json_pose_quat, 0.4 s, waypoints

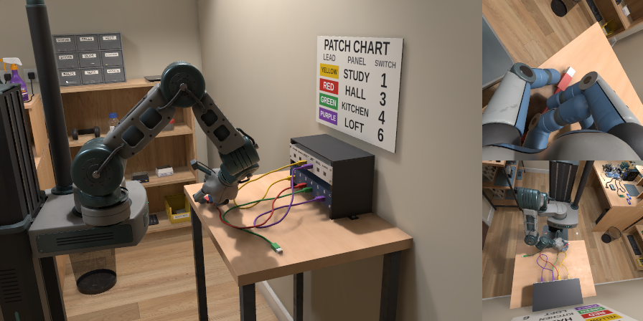R 359 79 866, -27 72 -64, 93 36 0, 17, tips 0 -18 157, -15 0 129, 0 18 158, 23 0 97. Base. Camera 233 -1149 1372, 18 94 -30, 98 -20 -4
{"arm": {"position": [0.359, 0.079, 0.866], "rotation": [0.348, -0.513, -0.747, -0.240], "gripper": 0.017, "thumb": [0.000, -0.018, 0.157], "index": [-0.015, 0.000, 0.129], "middle": [0.000, 0.018, 0.158], "ring": [0.023, 0.000, 0.097]}, "base": [0.000, 0.000, 0.000]}

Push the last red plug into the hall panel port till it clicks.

{"arm": {"position": [0.360, 0.079, 0.866], "rotation": [0.349, -0.514, -0.746, -0.240], "gripper": 0.009, "thumb": [0.000, -0.012, 0.157], "index": [-0.018, 0.000, 0.127], "middle": [0.000, 0.012, 0.158], "ring": [0.024, 0.000, 0.098]}}
